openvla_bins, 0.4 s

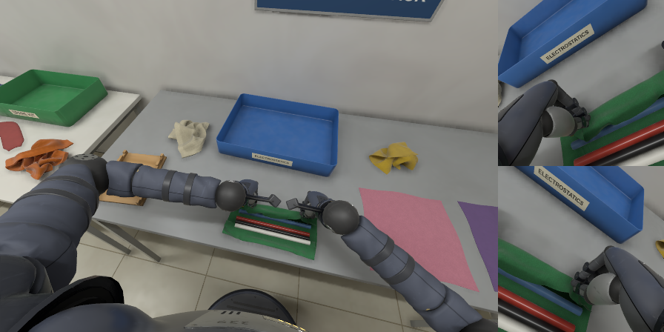R 182 157 656, -13 64 75, 21 -72 65, 0, tips 15 45 124, 23 51 126, 4 45 124, -12 47 122, -28 49 109. L 12 128 679, 10 68 72, -22 73 -65, 0, tips 14 -45 125, 21 -51 126, 4 -47 124, -13 -46 121, -28 -49 109. Base. Head 10 52. Camera 641, 0 -62 -79

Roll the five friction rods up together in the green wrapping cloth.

129 123 131 128 128 128 0 128 128 128 128 128 128 128 128 128 128 128 128 128 128 128 129 124 131 128 128 128 0 128 128 128 128 128 128 128 128 128 128 128 128 128 128 128 128 128 128 128 128
